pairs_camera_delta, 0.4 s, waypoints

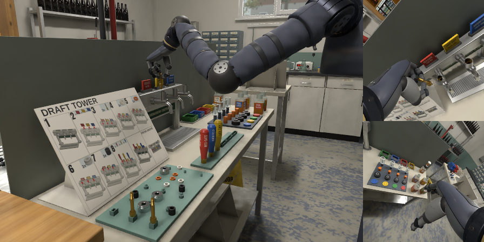R 632 -378 1421, 0 97 26, -65 -19 73, 96, tips 15 -12 123, 21 106 124, 4 106 125, -13 107 122, -28 104 102. L -86 -162 1080, 1 97 26, 90 10 -43, 0, tips 17 -35 106, 19 -55 108, 6 -44 64, -10 -42 57, -22 -41 52. Base. Camera 1233, 0 -97 -26

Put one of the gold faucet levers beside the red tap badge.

R: position x=+0 y=+0 z=+0 rotation rx=+0.0 ry=+0.0 rz=+0.0 | L: position x=+7 y=-7 z=+33 rotation rx=+0.2 ry=+0.0 rz=+0.1 grip=+1 thumb thumb_x=+1 thumb_y=-3 thumb_z=-2 index index_x=+1 index_y=+4 index_z=-2 middle middle_x=+0 middle_y=+0 middle_z=+0 ring ring_x=+0 ring_y=+0 ring_z=+0 little little_x=+1 little_y=+1 little_z=+1 | base forward=+0 left=+0 turn_left=+0.0
